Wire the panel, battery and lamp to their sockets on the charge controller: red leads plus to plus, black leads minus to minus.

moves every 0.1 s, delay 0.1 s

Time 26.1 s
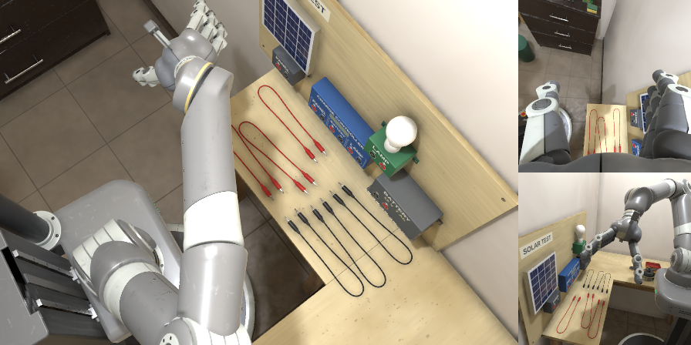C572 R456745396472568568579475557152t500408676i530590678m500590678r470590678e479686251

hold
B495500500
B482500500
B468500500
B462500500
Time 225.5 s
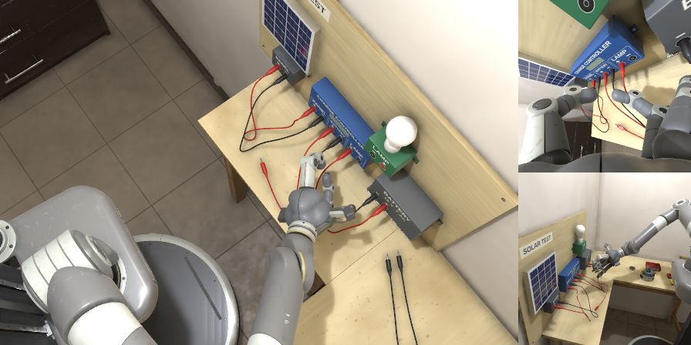C572 R531796348532539586536579450022t500476658i530623658m500521660r470621660e479710219

R476463480
R477464481i500500501r500502498
R480469484
R484475488
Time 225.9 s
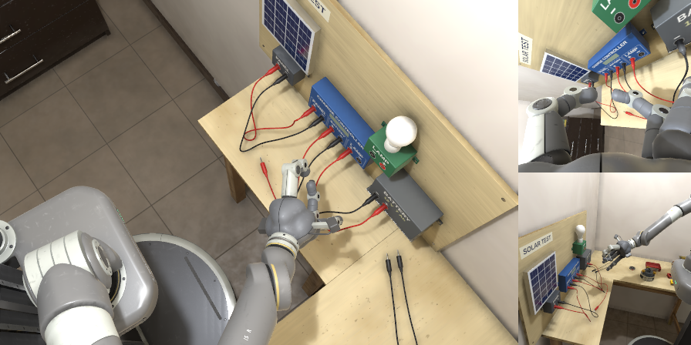C572 R521780339533539586536579450022t500476658i530626655m500521660r470625657e461693213

R491486494
hold
R501500500
hold
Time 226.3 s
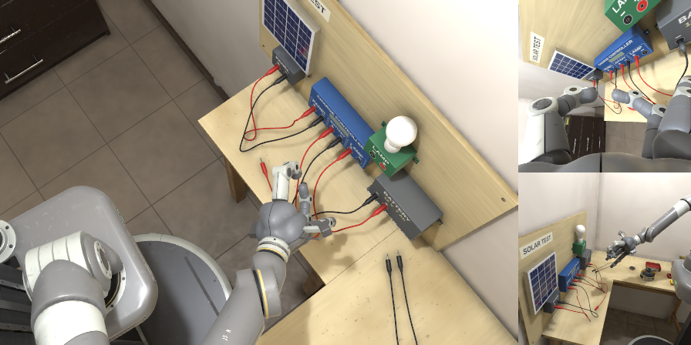C572 R518775337532539586536579451022t500476658i530624658m500521660r470625657e452683216

R500500499500499499500
R502500495497498496500
R507501489494497492500
R516508483491497489500
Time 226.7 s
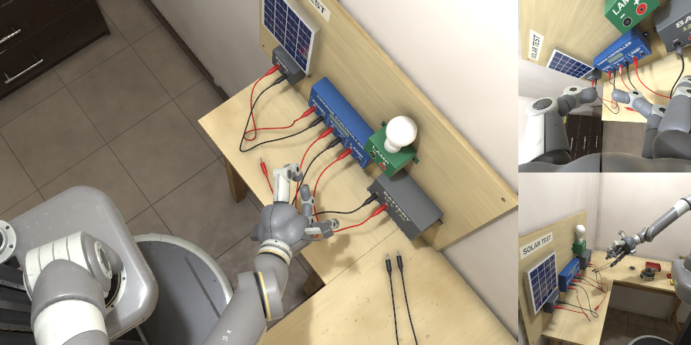C572 R519775335532540586540576449022t500476658i530624658m500521660r470625657e452682217

R525517478490496487500
R532523476490495487500
R535527475489496487500
R535527474489496486500
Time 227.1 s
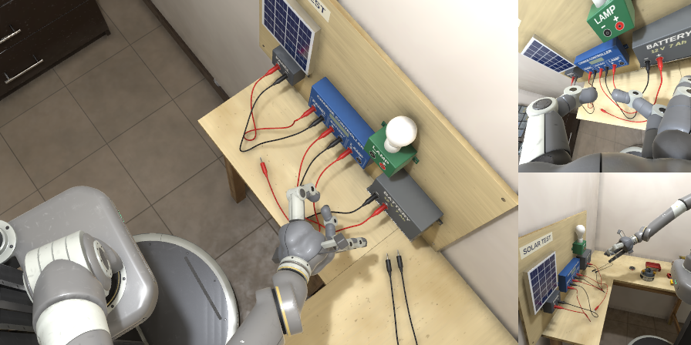C572 R530783325535546581557559442022t500476658i530624658m500521660r470625657e454683217

R534527473489495486500
R534526473488495487500
R534524473488494488500
R532520473488494488500
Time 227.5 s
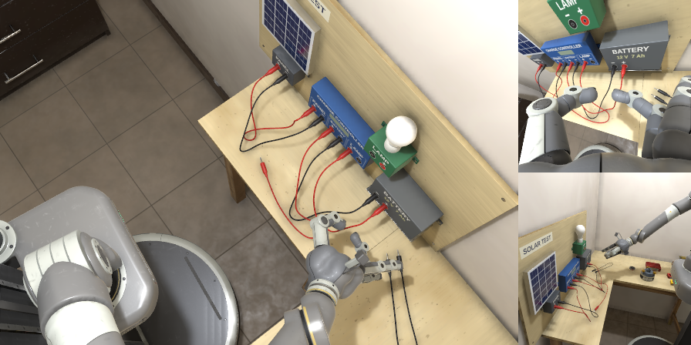C572 R545795313539552576572535440022t500476658i530624658m500521660r470625657e462690216

R530518473489494488500
R528518474489494488500
R528520476488494488500
R528526481488494489500
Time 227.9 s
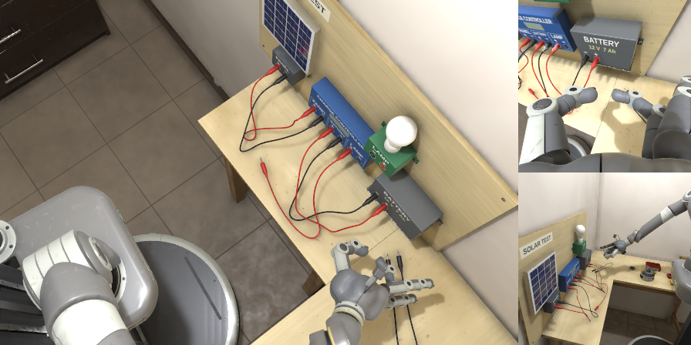C572 R559804301541557571582511444022t500476658i530624658m500521660r470625657e468694218

R528535486489494490500
R524543494492496492500
R519547502495498494500
R514545507496499495500
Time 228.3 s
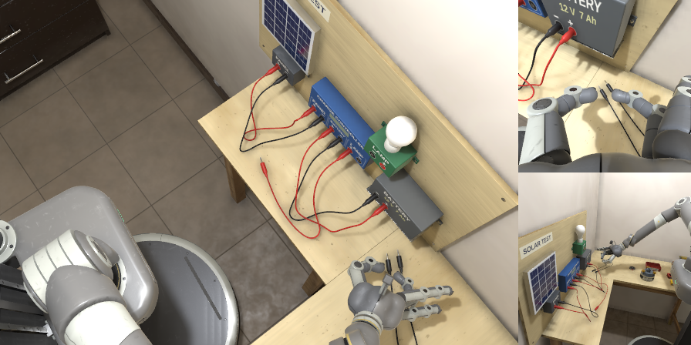C572 R570821296543561566587492451022t500476658i530624658m500522660r470625657e476706218

R511542510497499497500
R507533509498500498500
R504523507498500498500
R502511503
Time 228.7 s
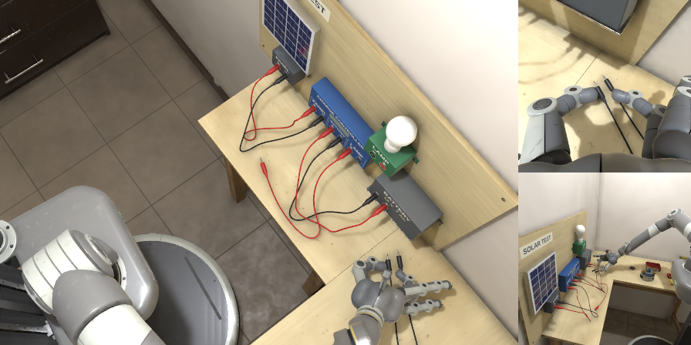C572 R574837299545562565587486453022t500476658i530624658m500522660r470625657e483724217

hold
hold
hold
hold
R501502501500502500500
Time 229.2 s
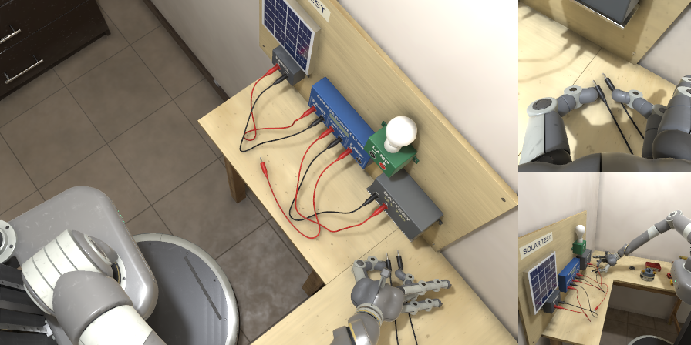C572 R575839300545562564587485453022t500476658i530624658m500522660r470625657e484727217

R501504502500503500500
R501505502500503500500
R502505501
R502505501
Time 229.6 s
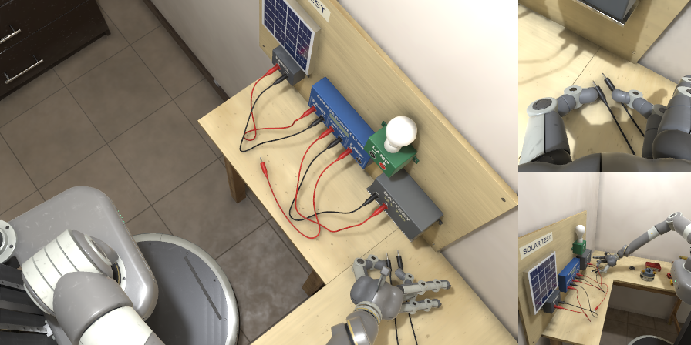C572 R575840300547562563586485451022t500476658i530624658m500522660r470625657e483730216

R501505501
R501505501
R501505501
R502506501
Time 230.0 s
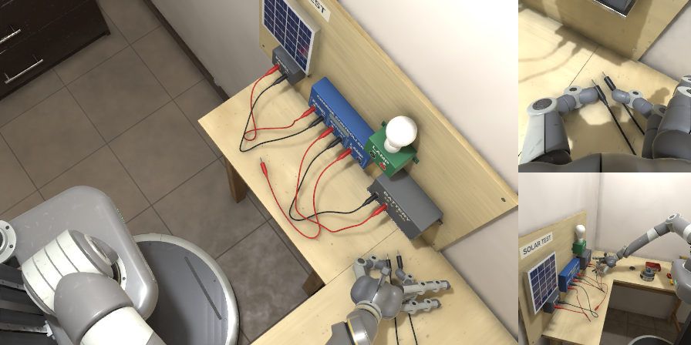C572 R576842301547562562585485450022t500476658i530624658m500522660r470625657e484732217

R502505501
R501504501
hold
R500501500
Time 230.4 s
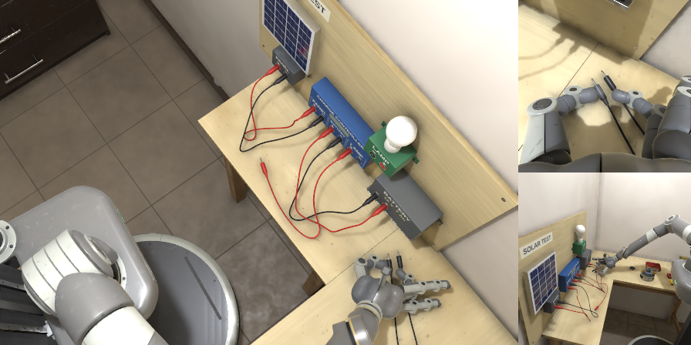C572 R577845301547562562585485450022t500476658i530624658m500522660r470625657e484734217

hold
hold
hold
R501503501500494499500t500505500m500495500
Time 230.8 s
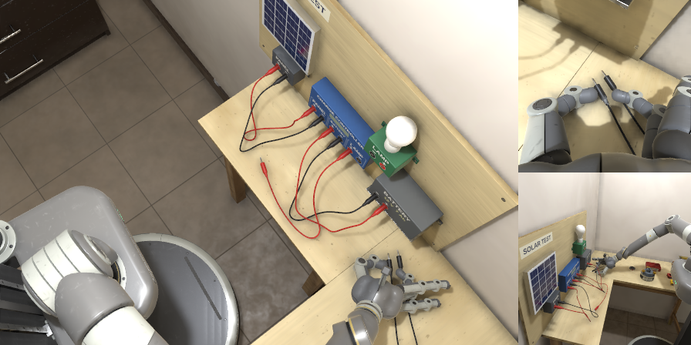C572 R577845301547562562585485450022t500477658i530624658m500522660r470625657e485734217

R502504501500488499500
R503504500499485500500m500495500
R503503499499484500500t500504500m500495500
R502503498499484499500m500495500
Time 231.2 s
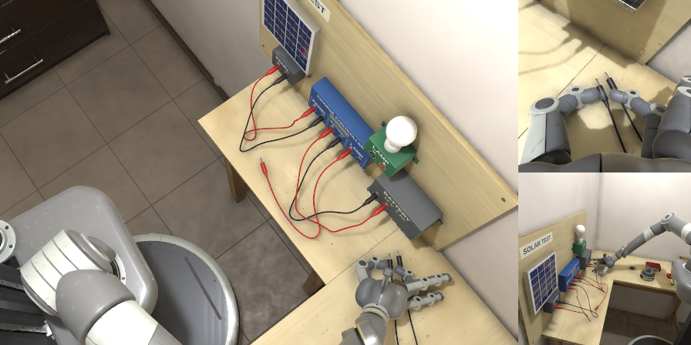C572 R577845302538562569592485463014t500480658i530624658m500517660r470625657e490731224

R501503498499486499500t500503500m500495500
R500503498500491499500t500504500m500495500
R500503499t500504500m500495500
Rt500502498i500501499m500495497r500499501
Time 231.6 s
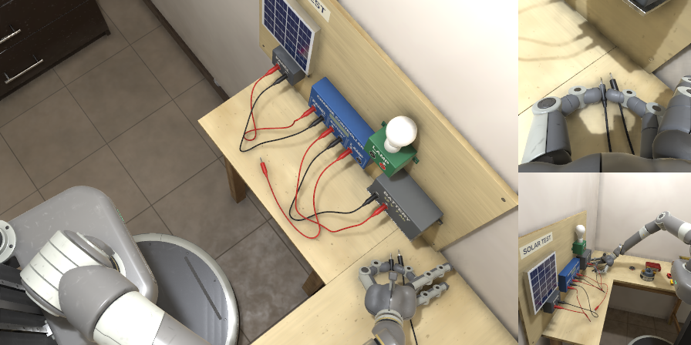C572 R577845302524562575597486481005t500483658i530624658m500511660r470625657e495731231

R501502499t500509493i500498502m500483488r500495505
R501499499t500517488i500494505m500472478r500493506
R500495499t500520487i500491507m500470476r500492507
R499491500t500521486i500491507m500469476r500490507
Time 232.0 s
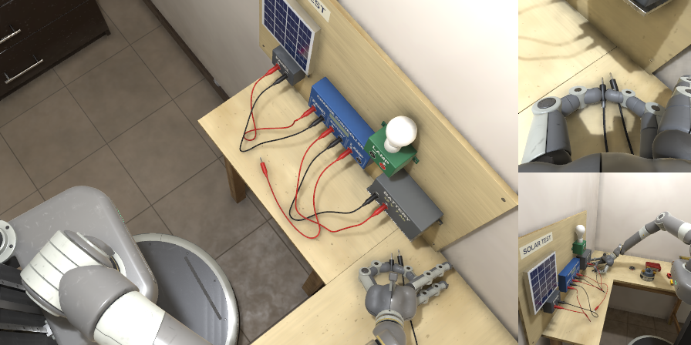C572 R577845302524562575597485481004t500483658i530621661m500510660r470621660e495731231

R500489501t500522485i500494504m500469476r500493505
R500489500t500519487i500497502m500472480r500493505
R500491500t500516490i500496502m500477485r500492505
R500494500t500513492i500498501m500481489r500492505
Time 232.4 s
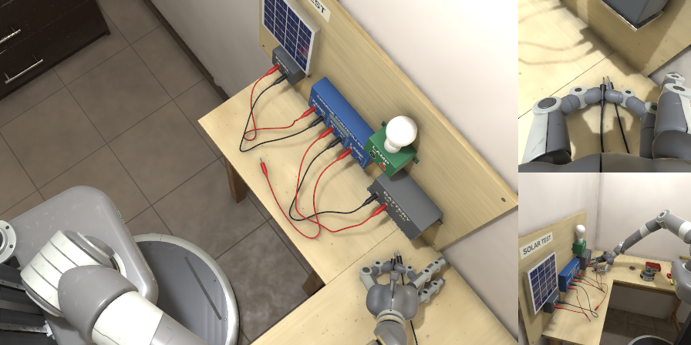C572 R577841302524562575597485482003t500484659i530606671m500510660r470611668e494727230

Rt500511493i500501499m500484491
Ri500505497r500495502
hold
R499498499i500507496r500497501
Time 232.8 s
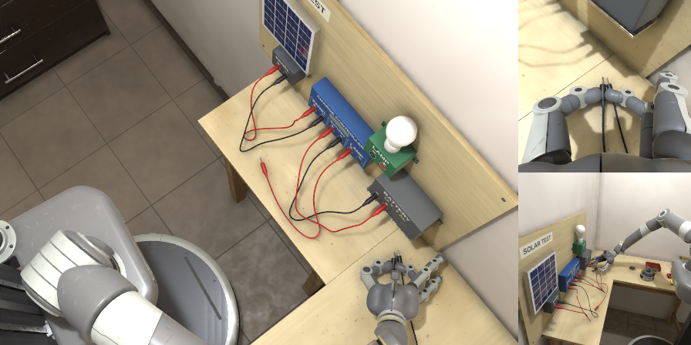C572 R577839302524562575597485482003t500484659i530600675m500510661r470602673e494726230

R495489496500500501500r500496502
R490478493501501502500r500495502
R485467490502502504500
R481459490502502506500
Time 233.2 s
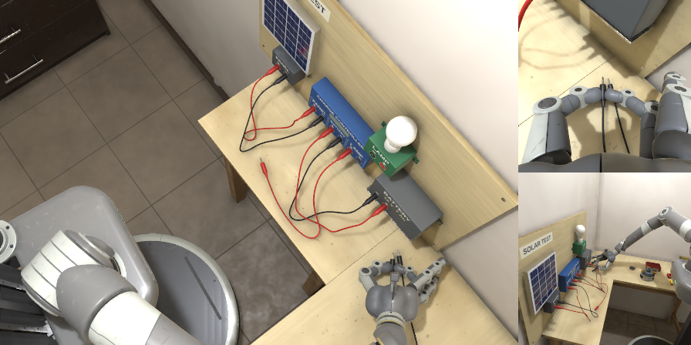C572 R575835300524562575597486481003t500484659i530607671m500510661r470597676e492721228

R480454491503503508500t500512492m500482489
R479454494504505510500t500514491m500479487
R481458498504507512500t500516489m500476484
R483464501504507514500t500518488m500473481
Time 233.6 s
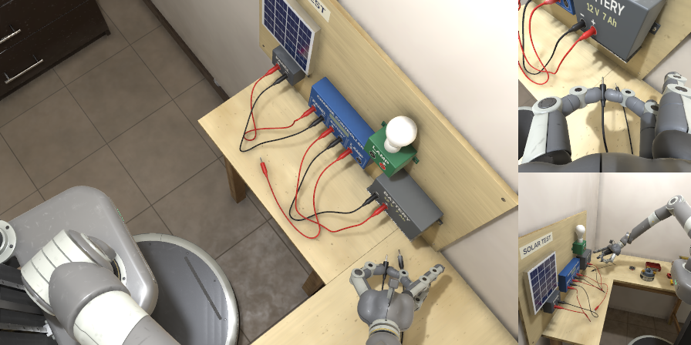C572 R566816296522561576597498474003t500484659i530607671m500510661r470594676e484703227

R486472504505508515500t500520486m500471478
R488478506505508516500t500522484m500468475
R489483507505508516500
R490485509505509515500
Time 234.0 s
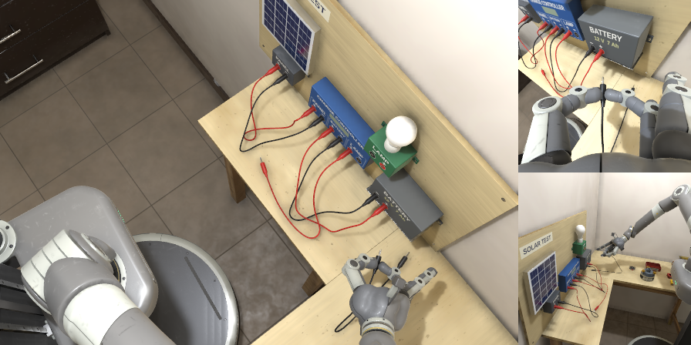C572 R559802298518560578590521463003t500484659i530607671m500510661r470594676e479690232

R490487509505509514500
R491488510505509514500
R491490511505509514500
R490491513505509514500
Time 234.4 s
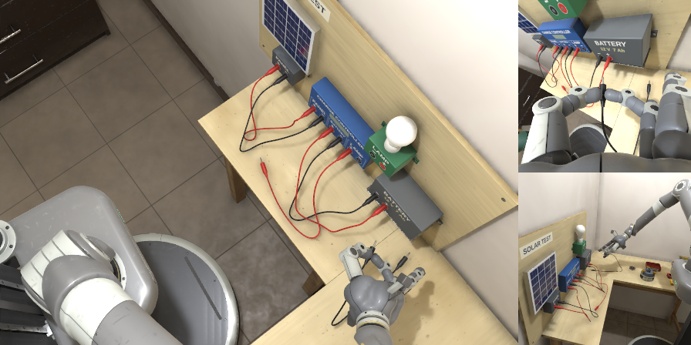C572 R555796302516558580577543453003t500484659i530607671m500510661r470594676e477684236

R488491514506509514500
R487491515506510513500
R487492518507510512500
R485492521508511511500
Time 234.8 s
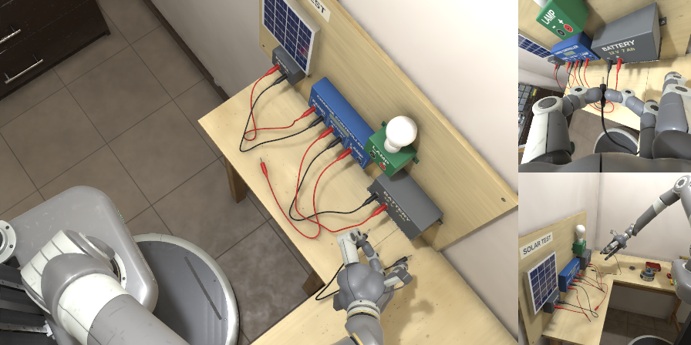C572 R550792308516554582558562447003t500484659i530607671m500510661r470594676e476679240

R483493523509511510500t500521485m500470478r500499500
R481494525510511509500t500519486m500473480
R480497529511511508500t500516489i500498501m500477485r500496502
R481501531512510508500t500512492i500497502m500482489r500495502
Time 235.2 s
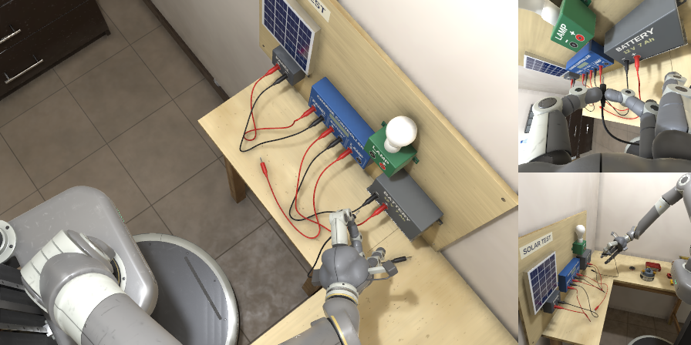C572 R543789319523546586538577449003t500484659i530607671m500510661r470593676e473677239

R483507532514507508500t500511492i500498501m500484490r500498501
R487513531515504508500t500512492m500483489r500501499
R492521530516501508500i500502499r500503499e527553480
R498528528516498508500t500514490m500479486r500503499e531564484
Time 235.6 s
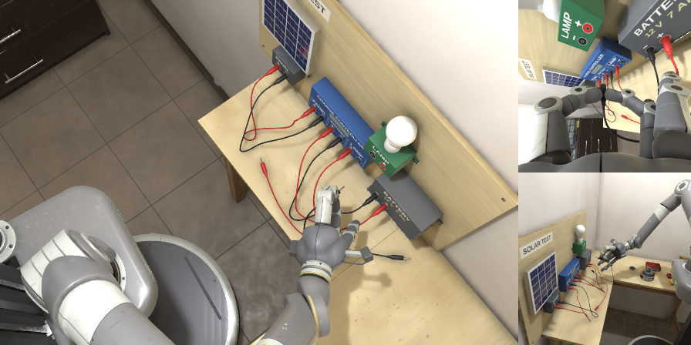C572 R536791333528531591523590462003t500484659i530602674m500510661r470590678e478687233

R505537525514498507500t500517489m500475482r500503499
R511543524511498506500t500516490m500475483r500501500
R517539522508499506500t500513492i500501499m500480487r500498501
R521531519504501505500t500515491i500502499m500478485r500499500
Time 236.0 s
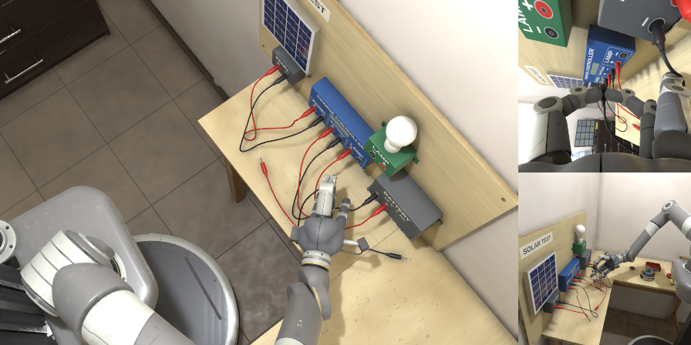C572 R538806345523513596513598484003t500484659i530605672m500510661r470594677e492716230

R519518515502502504500t500517489m500475482
R515509511t500519488i500504497m500472480r500502499
R509503506500501501500r500501500
Rt500516490i500501499m500477484r500497501
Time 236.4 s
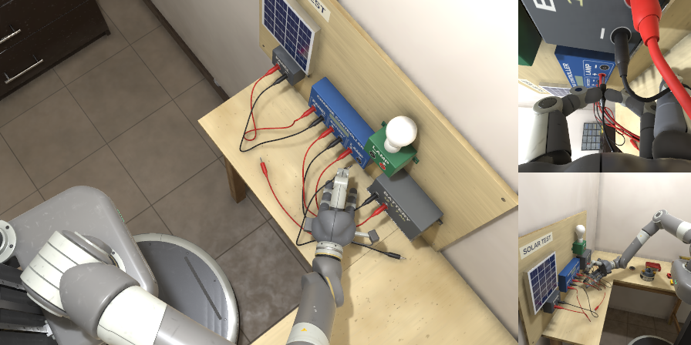C572 R546816351523509597507599489003t500484659i530604673m500510661r470593677e499729236

R501500500t500512492m500481488
Ri500505497m500482489r500499501
Rr500502500
hold
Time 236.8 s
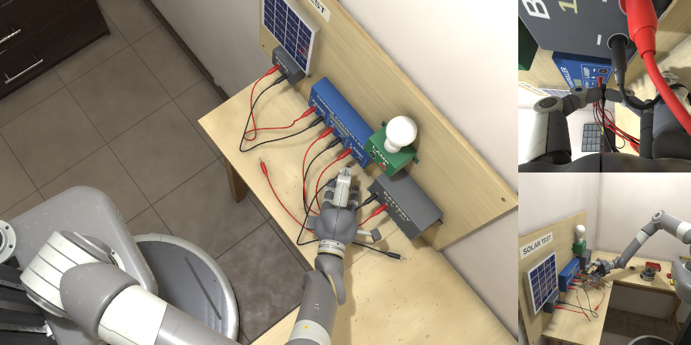C572 R547816352524510597507599489003t500484659i530601675m500510661r470591678e499729237

hold
R502499501499500501500i500504497r500501499
R503498503498500502500
R504499504
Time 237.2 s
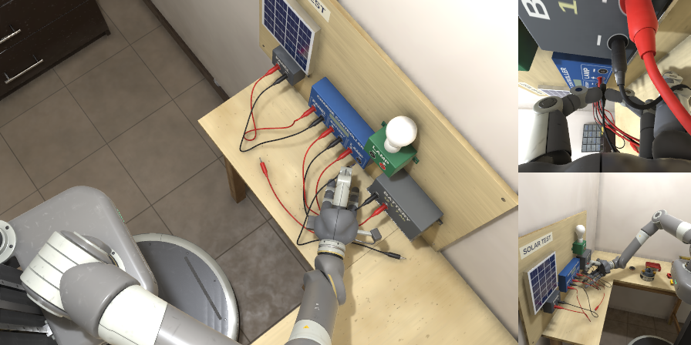C572 R547816352524510597507599488003t500484659i530604673m500510661r470593677e499728237

R505500504t500513492m500480487
R505500504i500505497m500480488
R503499503m500482489
R502499502t500512492
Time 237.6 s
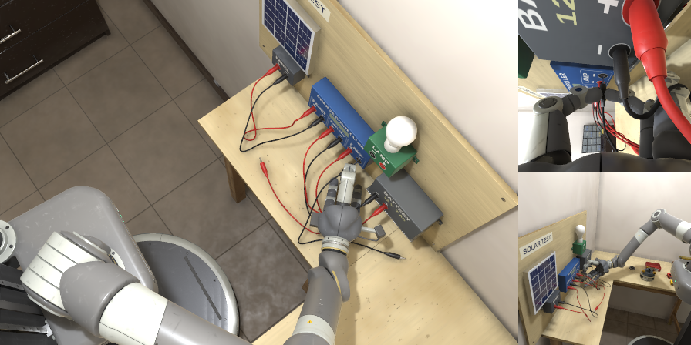C572 R549816354524512596505599487003t500484659i530603673m500510661r470594676e500727240

R502500502
R502500501t500513492m500480487r500501500
R502500501500500500500t500515490m500477484
Rt500517489m500474482
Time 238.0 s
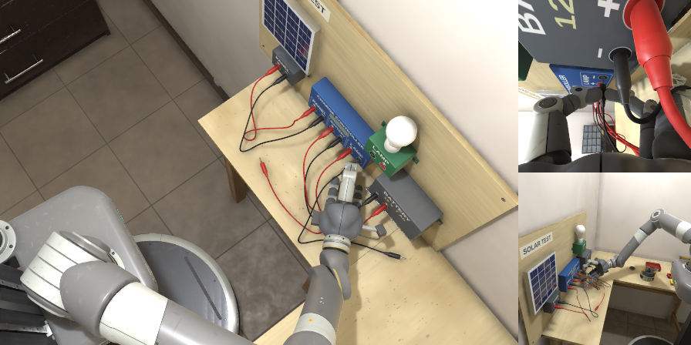C572 R550816354524512596505599487003t500484659i530607671m500510661r470594676e501727240

Rt500519487m500471479
Rt500522484m500467474
R502500501t500523484m500466473
R503500503
R504500503t500523483
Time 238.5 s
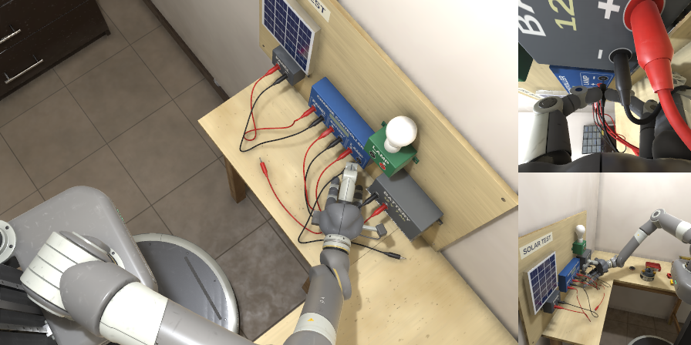C572 R550816354524512596505599487003t500484659i530607671m500510661r470595676e501727240

R505500503
R504500503
R503500503
hold
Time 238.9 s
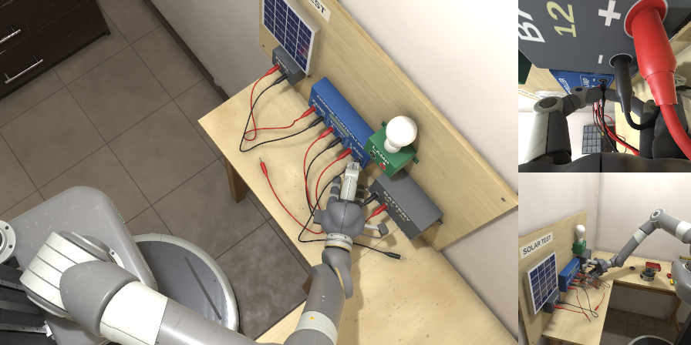C572 R551816355524512596505599487003t500484659i530607671m500510661r470595676e501727241

hold
hold
R503500503
R504500504
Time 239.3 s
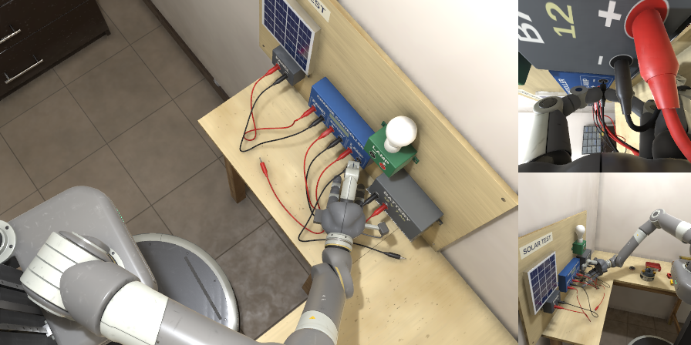C572 R551816355524512596505599487003t500484659i530607671m500510661r470595676e501727241

R506500505
R507500505
R507500506
R508500506
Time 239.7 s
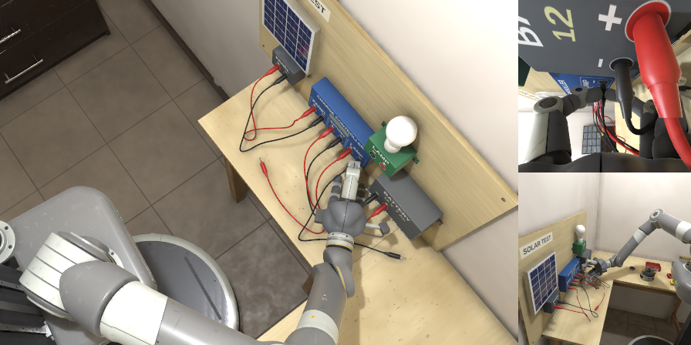C572 R552816356524512596505599486003t500484659i530607671m500510661r470595676e501728242

R508500506
R508500507
hold
hold
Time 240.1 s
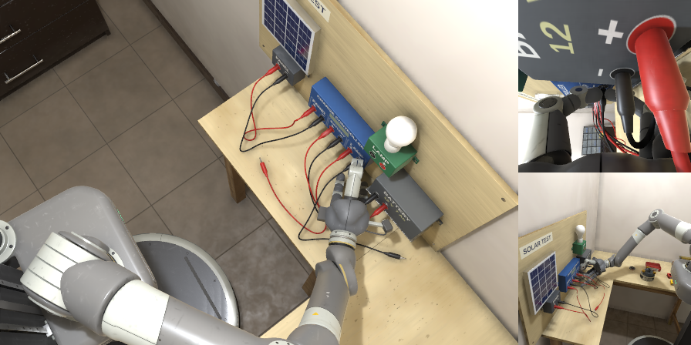C572 R554816357524512596505599487003t500484659i530607671m500510661r470595676e502728243

hold
R501500501t500521485i500502499m500469475r500503499
R500500499t500512492i500505496m500483487r500514492
R497500498t500500497i500514489m500500496r500523486
R495501497501500499500t500496499m500507499r500520487
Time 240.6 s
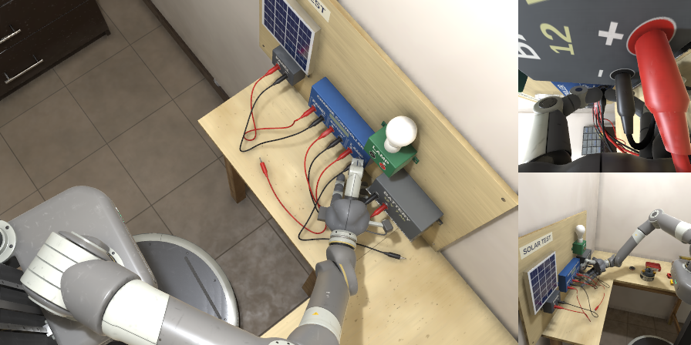C572 R554815357524512596505599487003t500484659i530608670m500510661r470599674e502728243

R492501495501500498500t500495499i500513489m500508499r500515488
R490501494502500498500i500510491r500509492
R490502497t500498500i500506495m500503500r500507495
R491503500501499499500i500504497r500509493
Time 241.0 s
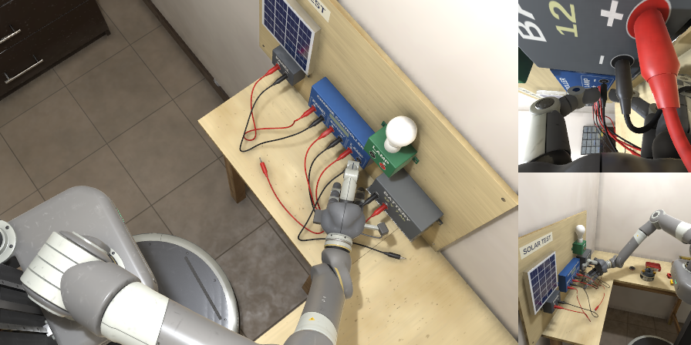C572 R551815355524509597507599489014t500480658i530618663m500517660r470616664e501729240

R493503502i500505495r500510492
R495504503t500501500i500504496
Rr500513488
R497504502r500515486
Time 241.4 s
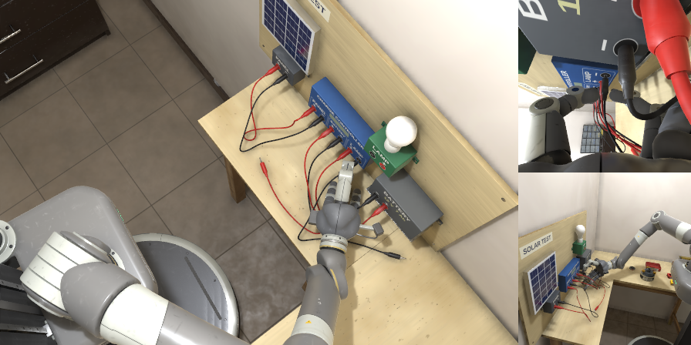C572 R549815355524508597509599489015t500480658i530622659m500518660r470615665e500730239

hold
Rr500517484
Rt500504500m500496500r500514487
Rt500505500m500495500r500510491
Rr500509492
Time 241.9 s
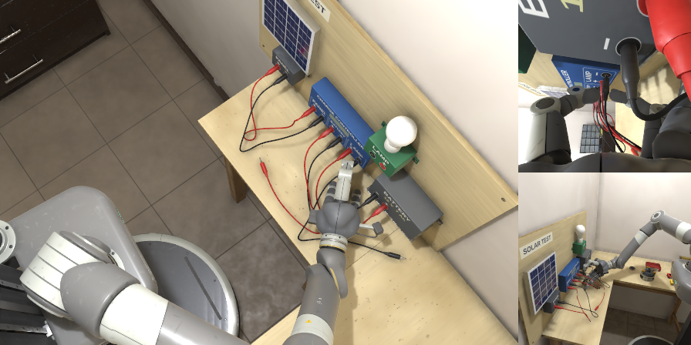C572 R548815355524508597509599489013t500481658i530624657m500517660r470616664e500730239

Rt500504500m500501500r500509492
Rt500499500m500499500
Rt500500499i500498502m500496498r500507494
Ri500494505r500505496
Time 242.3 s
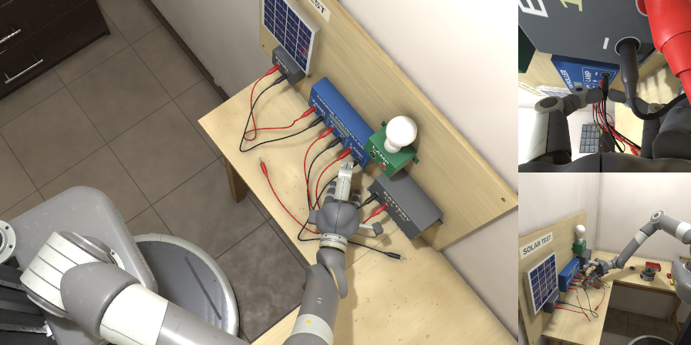C572 R548815355524509597509599489007t500485658i530623658m500515660r470615665e500730239

Ri500493506r500504497
Ri500492506r500504497
Ri500494504r500504497
Ri500496503r500504497
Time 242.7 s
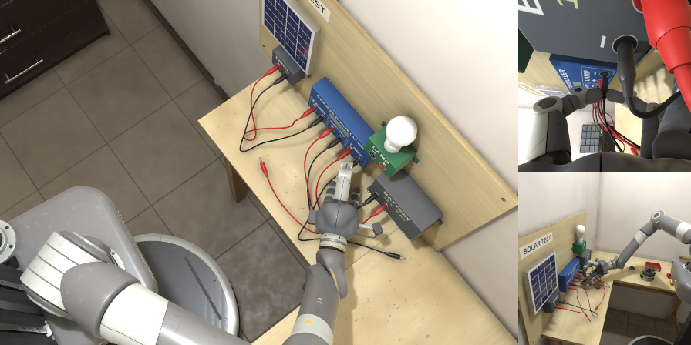C572 R548816355524509597509599489005t500484657i530616664m500513659r470613667e500730239

Ri500497502
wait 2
Rt500502499i500502499m500496499r500505496
Ri500504497r500506495
Rt500503499i500504497
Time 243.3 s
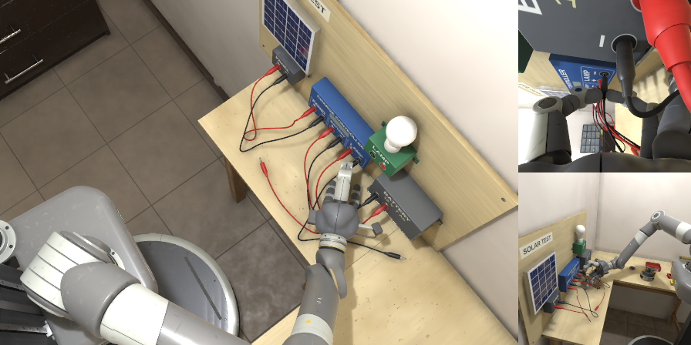C572 R548816355524509597508599489005t500484657i530612667m500512659r470613667e500730239

Rm500495498
R501502502t500504498m500494497
R502502503t500505498m500493497
R503501504
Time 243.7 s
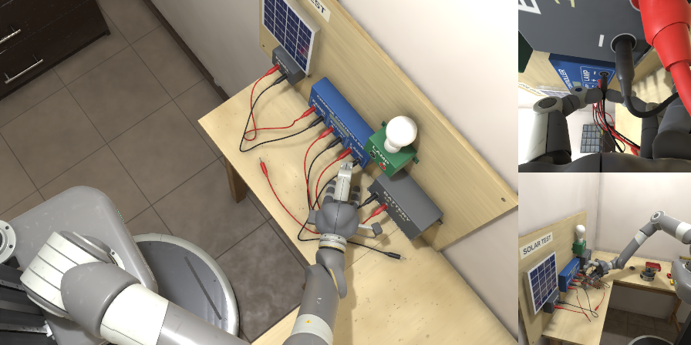C572 R548816355524509597508599489004t500484657i530615665m500512659r470612667e500730239

R505501505i500499501m500492496
R506501506t500506497m500491495r500506495
R506501506
R506501506t500507497i500498501m500490495r500505496
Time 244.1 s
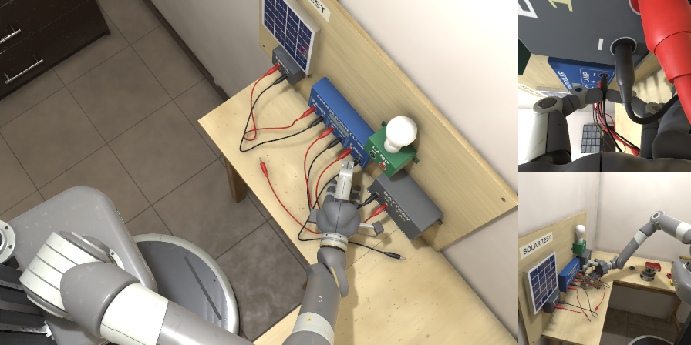C572 R549816356523509597508599489004t500484657i530615665m500512659r470613667e501730240

R506501506
Rt500508497i500498501m500488495
hold
Rt500509496i500498501m500487494r500504497
Ri500498502m500486494
Rm500485493
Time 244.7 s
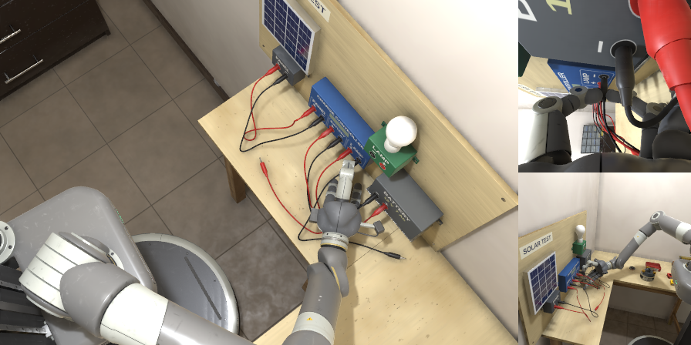C572 R549816356524509597508599489004t500484657i530611667m500512658r470613667e501731240

R506501506t500510495i500498501m500484492r500503497
R507502507
R508501508t500511495i500498501m500483492r500503498
R509501508
